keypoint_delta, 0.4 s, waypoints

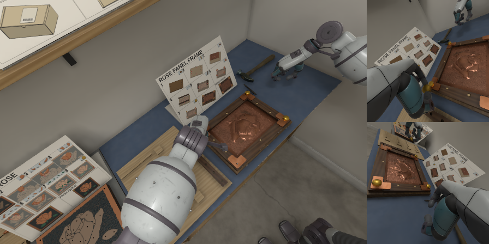R 396 703 642, -1 100 0, -100 -1 1, 11, tips 24 36 133, 26 81 135, 8 54 93. L -27 666 336, -1 100 6, -8 6 -100, 9, tips 24 -38 132, 26 -79 135, 9 -55 79. Base. Camera 1607, -14 84 53, 99 16 0

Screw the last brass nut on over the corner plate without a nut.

R500499500504500501495500501t500500500i500500500m500500500 L610535423499499508515501484t501496498i501504498m500500500 B500500500
